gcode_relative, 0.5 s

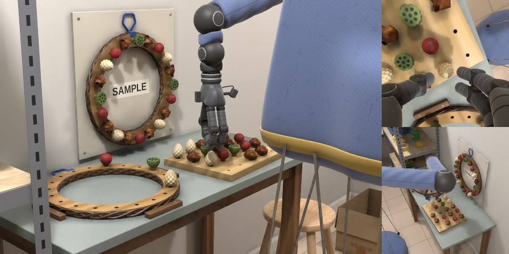R 578 -192 101, -3 1 -100, -87 49 3, 36, tips 0 -30 177, 15 29 178, -15 29 178. Base. Camera -429 1027 546, 65 -72 -25, -74 -67 0

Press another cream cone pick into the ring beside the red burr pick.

G91 G1 X0.5 Y0.6 Z-38.6 A0.0 B0.1 C-0.5 S36.5
